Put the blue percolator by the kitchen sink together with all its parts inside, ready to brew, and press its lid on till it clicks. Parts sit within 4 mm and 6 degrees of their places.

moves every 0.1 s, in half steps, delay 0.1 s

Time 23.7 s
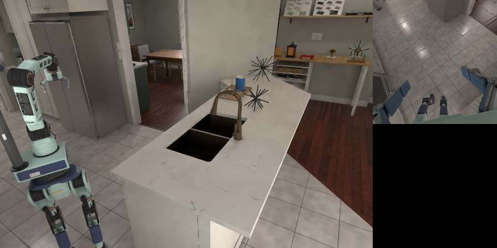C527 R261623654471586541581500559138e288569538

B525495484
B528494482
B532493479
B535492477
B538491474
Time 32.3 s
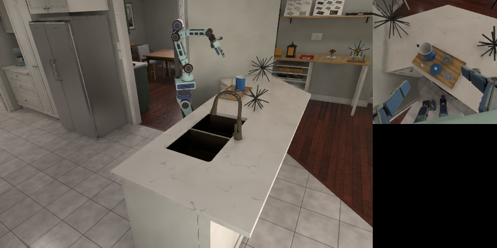C527 R588623886549587512524500403138e470569904

hold
hold
hold
hold
hold
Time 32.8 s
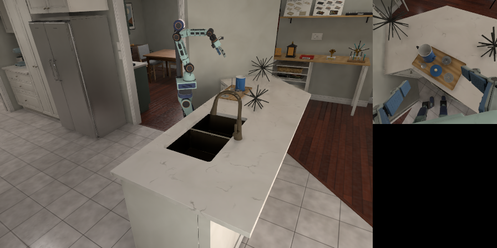C527 R589623886549586511523500403138e472569906

hold
R502502502500500500460
R510514510500502506460
R519530521500504512460
R533550537497506516460
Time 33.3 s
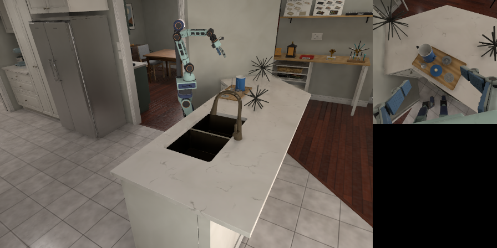C527 R590624887547587511522500403130e474569906

R542566552497508518460
R548576558497510520460
R552578558497510520460
R552578558497510522460
R550578560499510524472
